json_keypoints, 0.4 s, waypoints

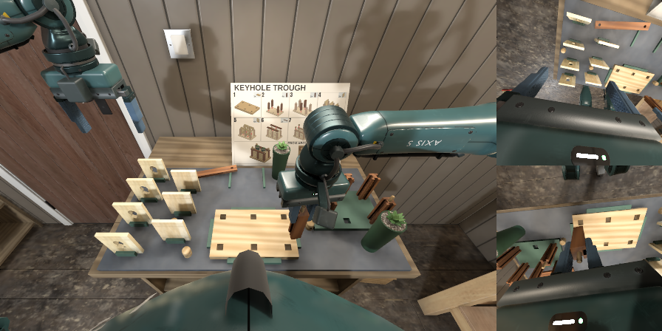R 334 -110 185, 0 0 -100, -14 99 0, 24. L 475 295 311, -1 0 -100, 0 -100 0, 110. Base. Head 0 45. Camera 111 0 556, 71 0 -71, 0 -100 0
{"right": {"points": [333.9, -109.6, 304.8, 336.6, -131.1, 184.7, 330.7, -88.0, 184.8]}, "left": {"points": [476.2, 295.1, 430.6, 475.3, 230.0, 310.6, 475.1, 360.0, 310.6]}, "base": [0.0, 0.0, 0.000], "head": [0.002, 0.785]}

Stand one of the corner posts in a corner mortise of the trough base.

{"right": {"points": [330.5, -104.0, 256.4, 331.3, -114.0, 136.4, 331.3, -94.0, 136.4]}, "left": {"points": [476.1, 294.8, 430.7, 475.3, 229.8, 310.8, 475.1, 359.8, 310.7]}, "base": [-0.2, 0.1, 0.000]}
